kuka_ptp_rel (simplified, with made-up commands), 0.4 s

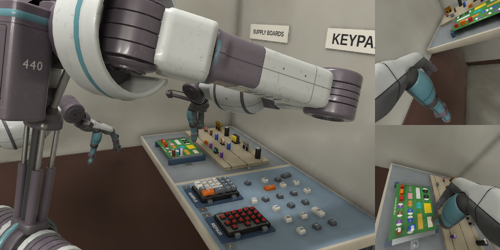R joints 84 40 -91 121 35 -67 68, 593 7 91, 0 2 -100, 92 39 1, 8, tips 21 38 154, 24 78 155, 9 53 91. L joints -14 36 6 135 20 -65 22, 425 338 -14, 5 2 -100, -100 2 -5, 119, tips 21 14 152, 30 -130 154, 6 -130 154. Torso joints 533. Base. Camera -410 -621 528, 79 52 -32, 56 -83 2

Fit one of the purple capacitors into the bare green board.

R: PTP_REL {A1 -2.67, A2 -7.05, A3 4.20, A4 -9.91, A5 -2.06, A6 -19.22, A7 22.17}
R: GRIP(8.3)
L: PTP_REL {A1 0.00, A2 -0.01, A3 0.01, A4 0.09, A5 -0.04, A6 -0.04, A7 0.02}
